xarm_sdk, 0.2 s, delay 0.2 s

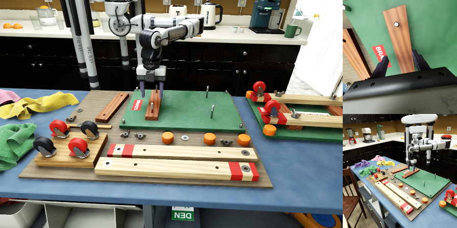R 608 -37 872, -1 0 -100, 59 81 -1, 64. Base. Camera 1288 -400 1263, -70 47 -54, 55 83 2
arm.set_servo_cartesian([608.0, -37.2, 872.2, -179.6, -0.1, 144.1])
arm.set_gripper_position(496)
base.move(0.0, 0.0, 0.0)

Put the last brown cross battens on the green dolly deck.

arm.set_servo_cartesian([563.1, -102.1, 882.7, -179.7, -0.1, 139.4])
